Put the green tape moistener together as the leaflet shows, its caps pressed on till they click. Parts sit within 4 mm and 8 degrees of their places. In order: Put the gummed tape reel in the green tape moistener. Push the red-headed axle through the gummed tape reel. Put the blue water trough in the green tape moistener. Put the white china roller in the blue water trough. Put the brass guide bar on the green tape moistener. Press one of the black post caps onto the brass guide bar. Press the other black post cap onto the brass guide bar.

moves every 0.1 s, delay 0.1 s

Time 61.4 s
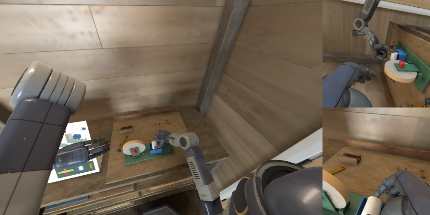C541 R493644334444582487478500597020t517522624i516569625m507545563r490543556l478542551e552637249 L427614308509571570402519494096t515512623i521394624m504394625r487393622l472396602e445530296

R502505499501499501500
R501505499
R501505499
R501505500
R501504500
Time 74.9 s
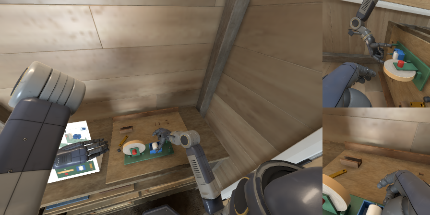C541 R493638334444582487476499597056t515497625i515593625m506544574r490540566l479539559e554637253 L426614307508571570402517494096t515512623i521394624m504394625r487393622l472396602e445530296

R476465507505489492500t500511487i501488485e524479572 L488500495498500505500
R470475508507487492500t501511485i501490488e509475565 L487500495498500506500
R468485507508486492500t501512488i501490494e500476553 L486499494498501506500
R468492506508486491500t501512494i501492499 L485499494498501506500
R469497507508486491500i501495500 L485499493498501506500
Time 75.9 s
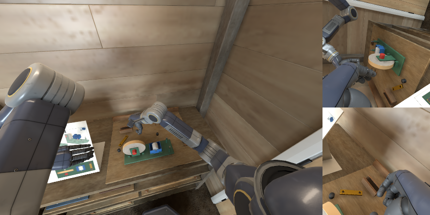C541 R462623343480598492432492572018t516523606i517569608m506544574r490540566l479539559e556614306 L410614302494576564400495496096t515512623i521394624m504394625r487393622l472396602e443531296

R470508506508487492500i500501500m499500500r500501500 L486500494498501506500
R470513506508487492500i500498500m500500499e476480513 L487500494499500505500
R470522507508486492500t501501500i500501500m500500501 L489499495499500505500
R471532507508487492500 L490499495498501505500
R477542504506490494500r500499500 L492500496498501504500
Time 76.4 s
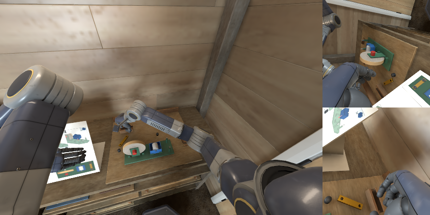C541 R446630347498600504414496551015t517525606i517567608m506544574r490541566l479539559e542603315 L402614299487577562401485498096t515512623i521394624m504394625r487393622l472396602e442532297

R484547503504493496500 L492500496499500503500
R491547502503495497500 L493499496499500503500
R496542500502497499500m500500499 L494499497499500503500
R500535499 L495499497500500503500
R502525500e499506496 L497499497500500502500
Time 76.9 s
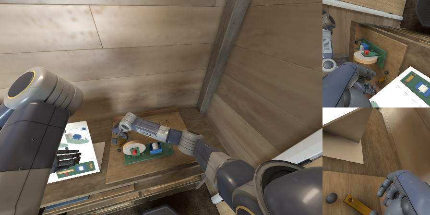C541 R437653350505599511408501538016t517525606i517568607m506544575r490540566l479539559e533606311 L397615297483578560402479499096t515512623i521394624m504394625r487393622l472396602e441533297

R501513499 L499499498
R501504499501500500500 L500499499500500501500
hold
hold
hold
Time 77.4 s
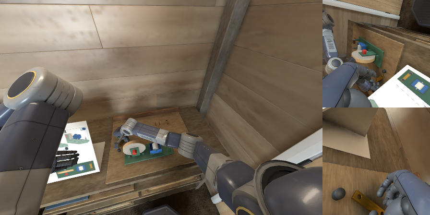C541 R437661350505599512408500538015t517525606i517568607m506544574r490540566l479539559e533607310 L396614297481578560403476500096t515512623i521394624m504394625r487393622l472396602e441533297

hold
R502499499 L502499500
hold
L502499499
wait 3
R501507499500500501500
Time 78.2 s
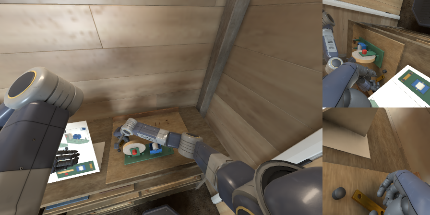C541 R437661350505599512408500538015t517525606i517568607m506544574r490540566l479539559e533607310 L396614297481578560403476500096t515512623i521394624m504394625r487393622l472396602e441533297

R501514499
R501514499
R501509499
hold
R502501499499500500500
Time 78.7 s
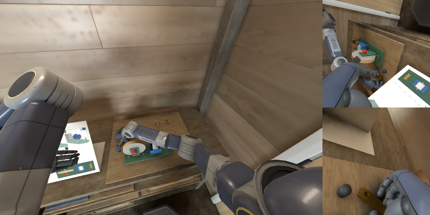C541 R437666350504599512408500538015t517525606i517568607m506544574r490540566l479539559e533609308 L396614297481578560403476500096t515512623i521394624m504394625r487393622l472396602e441533297

Rt500504500i500497501
Rt500505500i500496501
hold
Ri500496500
Rt500502500i500495500
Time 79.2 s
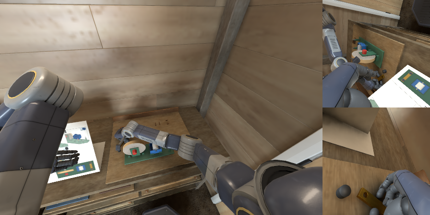C541 R437666350504599511408499538010t517530606i517566607m506544574r490540566l479539559e533609308 L396614297481578560403476500096t515512623i521394624m504394625r487393622l472396602e441533297

Rt500497500
Ri501496500
Ri501496500
Ri501496500
Ri500496500
Rt500503499i500498499
Rt501510497i501493496m500500498r500501498l500500498
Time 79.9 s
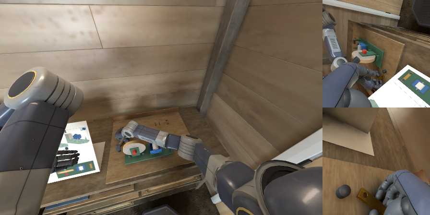C541 R437666350504599511408499538010t517527606i518561607m506544574r490540566l479539559e533609308 L396614297481578560403476500096t515512623i521394624m504394625r487393622l472396602e441533297

Rt501515494i502488493m500500497r500500497l501500497
Rt501514494i502487493m500500497r500500497
Rt502515493i503485492m500500497r500500497l501501497
Rm500500497r500500497
Rm500500497r500500497l500500498
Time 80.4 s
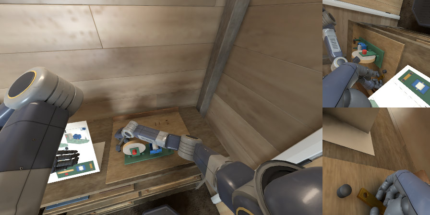C541 R437666350504599511408500538006t517531606i518560607m506544570r490540563l479539556e533609308 L396614297481578560403476500096t515512623i521394624m504394625r487393622l472396602e441533297

Rm500500497r500500497l500500498
hold
R501500499m500500497r500501497l500501498
R502492499
R502480499
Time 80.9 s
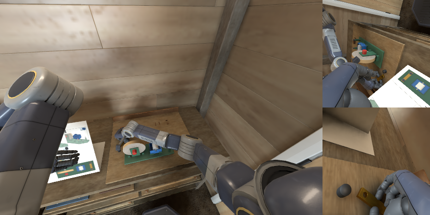C541 R437666350505599510408500538005t518532606i519560608m506544565r490541558l479540552e533609308 L396614297481578560403476500096t515512623i521394624m504394625r487393622l472396602e441533297

R502466500i503484491m500501498r499501499l500501499
R504458498500499500500e506488511
R509454498500498500500e509486512
R513452497500497500500t500514492r500501499e512487511
R520455496500495500500e517490510
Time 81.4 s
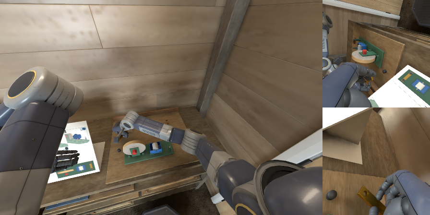C541 R440645349504599511407500536006t519532607i518560608m506545563r490542557l478541551e536605313 L396614297481578560403476500096t515512623i521394624m504394625r487393622l472396602e441533297

R529461495500493500500e523493508
R538469494500492500500
R544479493499490500500
R548489492499488499500
R550495492500488499500
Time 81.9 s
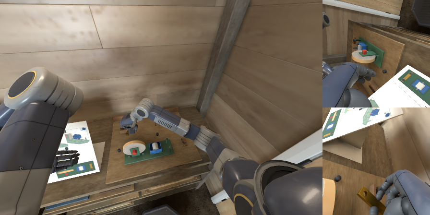C541 R459629347502599512402499522006t519532607i518560608m506545563r490542556l478541551e551603315 L396614297481578560403476500096t515512623i521394624m504394625r487393622l472396602e441533297

R550498492500488500500
R550498492499488500500e537508486
R550498491499488500500e535505485
R550499491499488499500
R550501492499488499500
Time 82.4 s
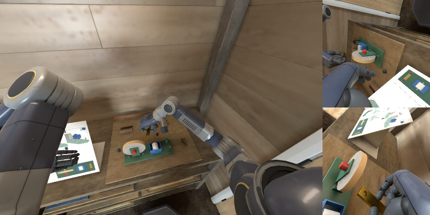C541 R486627342499599512400499499006t519532607i518560608m506545563r490542556l478541551e572609307 L396614297481578560403476500096t515512623i521394624m504394625r487393622l472396602e441533297

R549506492499488500500
R545515492500489500500
R539524493500491500500
R526530495499494499500
R514531497499496499500t499514491r500501499e504509484
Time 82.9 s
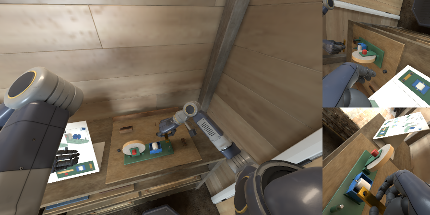C541 R509635339497599512402499480006t519532607i518560608m506545563r490542556l478541551e584615293 L396614297481578560403476500096t515512623i521394624m504394625r487393622l472396602e441533297

R506526498e501506489
R502519500e499505493
R500510499
hold
hold
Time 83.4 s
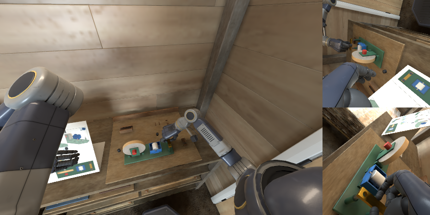C541 R512646338497599511403500478006t518532607i518560608m506545563r490543556l478541551e585619286 L396614297481578560403476500096t515512623i521394624m504394625r487393622l472396602e441533297

hold
hold
hold
R499499499
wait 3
R501500499499497501500
R501501499497495501500
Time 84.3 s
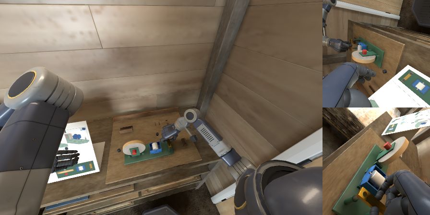C541 R511646339497599511403500478006t518532607i518560608m506545563r490543556l478541551e584619287 L396614297481578560403476500096t515512623i521394624m504394625r487393622l472396602e441533297

R500501499
hold
hold
hold
hold
hold
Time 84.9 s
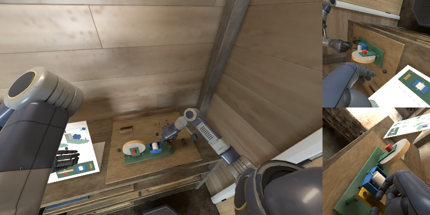C541 R512647338496600508404498474006t518532607i518560608m506545563r490543556l478541551e584618288 L396614297481578560403476500096t515512623i521394624m504394625r487393622l472396602e441533297

R500501499
R500503499500499500500
R500503499
R500502498t499514491i504484489
R501502499
R501503499
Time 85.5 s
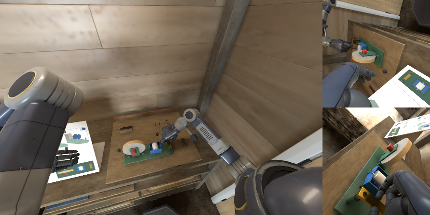C541 R511648338496600508404498473006t518532607i518560608m506545563r490543556l478541551e584618288 L396614297481578560403476500096t515512623i521394624m504394625r487393622l472396602e441533297

R500503499
R500504499
R500506499
R500499499
hold
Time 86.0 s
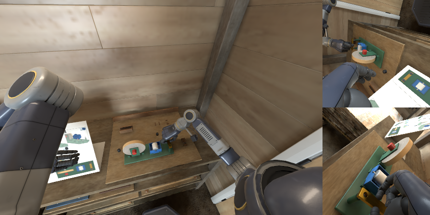C541 R512649339496600509404498473006t517532606i518561607m506545563r490543556l478541551e584619287 L396614297481578560403476500096t515512623i521394624m504394625r487393622l472396602e441533297

hold
hold
hold
hold
R499495498
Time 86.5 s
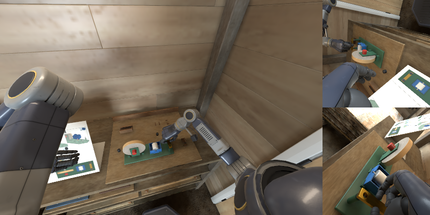C541 R512649338496600508404498473006t517532606i518561608m506545563r490543556l478541551e584619287 L396614297481578560403476500096t515512623i521394624m504394625r487393622l472396602e441533297

R499492498
R499493499
hold
hold
R501499499
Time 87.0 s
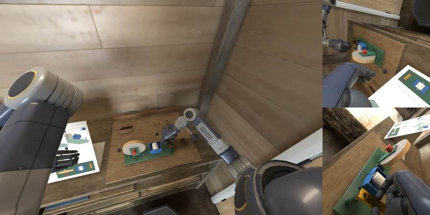C541 R511647338496600508404498473006t517532606i518561608m506545563r490543556l478541551e584618288 L396614297481578560403476500096t515512623i521394624m504394625r487393622l472396602e441533297

R501499499500501501500
R501499499499505502500
R502500499499508502500
R501500499499505501500
hold
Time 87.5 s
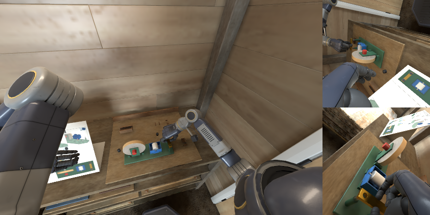C541 R512647338494600507402496480006t517532606i518561608m506545563r490543556l478541551e584620286 L396614297481578560403476500096t515512623i521394624m504394625r487393622l472396602e441533297

R500499499
hold
hold
R500501499
R500502499501501501500
R500503499
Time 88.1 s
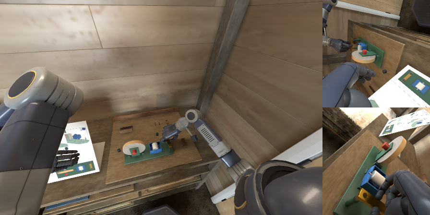C541 R512647338494600507402496480006t517532606i518561608m506545563r490543556l478541551e584620285 L396614297481578560403476500096t515512623i521394624m504394625r487393622l472396602e441533297

R501503498
R500503498
R500502499
R500503499
R500503499
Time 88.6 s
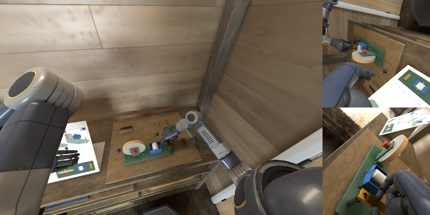C541 R512649338493599508402495481006t517532606i518561608m506545563r490543556l478541551e583621284 L396614297481578560403476500096t515512623i521394624m504394625r487393622l472396602e441533297

R500503499
R500504499
R501505499
R501504499
R500504499t501513493
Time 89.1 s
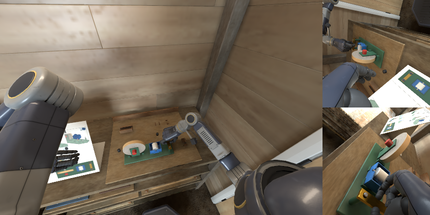C541 R512652338493599508402495481006t517532606i518561608m506545563r490543556l478541551e583622283 L396614297481578560403476500096t515512623i521394624m504394625r487393622l472396602e441533297

R500503499
R500502499
hold
hold
R500499499
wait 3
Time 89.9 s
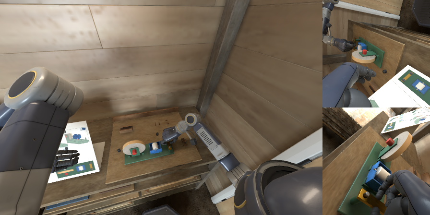C541 R512653338494599508402495481006t517532606i518561608m506545563r490543556l478541551e582622282 L396614297481578560403476500096t515512623i521394624m504394625r487393622l472396602e441533297

Rt500508496i502489494
Rt500501499i500498499
Rt500499500i500501500
Rt500497501i500503500
Rt500495501i500504500
R500500499t500494500i499506500m500500502r500499501l500499501
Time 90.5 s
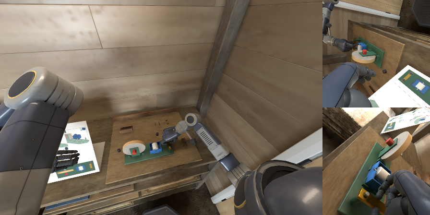C541 R512653338493599508402495481008t517531607i518562608m506545563r490543556l478541551e582622282 L396614297481578560403476500096t515512623i521394624m504394625r487393622l472396602e441533297

Rt500496500m500499506r500499502l500499504
Rt500499499m500500506r500498506l500499503
Rm500500506r500499504l501499506
Rm500500505
Rt501500500m500499504r500498503l501499504
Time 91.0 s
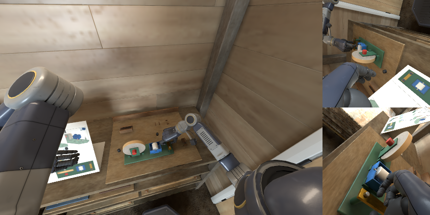C541 R512653338493599508402495481015t516526606i517568608m506544569r490541560l478540555e582622282 L396614297481578560403476500096t515512623i521394624m504394625r487393622l472396602e441533297

Rm500499503r500498503l500500502
Rr500499503
R500494499m500500501r500500502l500500501
R500482500501499500500
R497476503502497501500r500501501
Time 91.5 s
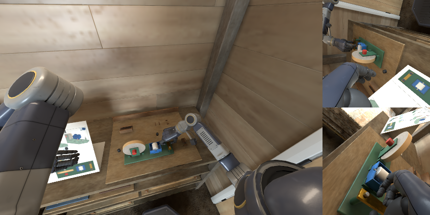C541 R512652338493599508402495481015t517526606i517568608m506543574r490539564l478539559e582622282 L396614297481578560403476500096t515512623i521394624m504394625r487393622l472396602e441533297

R492481509506493502500r500501501
R488489515510490504500
R487495518511488505500
R487499517511488504500t500498500i500501499
R487501517511488504500
